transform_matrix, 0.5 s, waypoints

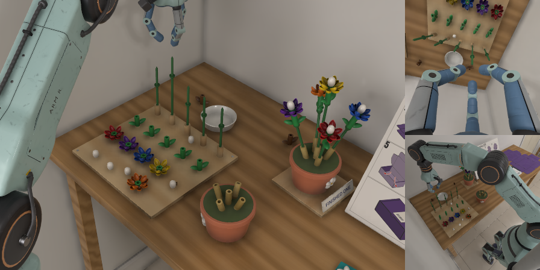R 557 268 1051, 0 0 -100, 26 96 0, 28, tips 0 -22 147, 19 11 147, -19 11 147. Base. Camera -164 -546 1658, 55 54 -64, 71 -71 2
matrix: -0.965 0.263 0.005 0.557 0.263 0.965 0.004 0.268 -0.004 0.005 -1.000 1.051; gripper: 0.028; thumb: 0.000 -0.022 0.147; index: 0.019 0.011 0.147; middle: -0.019 0.011 0.147
base: 0.000 0.000 0.000

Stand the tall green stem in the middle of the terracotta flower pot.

matrix: -0.965 0.263 0.005 0.562 0.263 0.965 0.004 0.269 -0.003 0.005 -1.000 0.919; thumb: 0.000 -0.022 0.146
